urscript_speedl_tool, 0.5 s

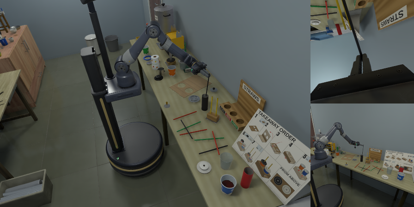R 277 851 1295, 54 17 -82, 83 4 55, 6. Base. Camera 1938, -7 63 77, 99 11 0

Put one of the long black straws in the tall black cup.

speedl(in_tool([0.163, 0.006, 0.029, 0.00, 0.00, 0.00]), a=5)
rq_move(237)
set_base([0.000, 0.000, 0.000])
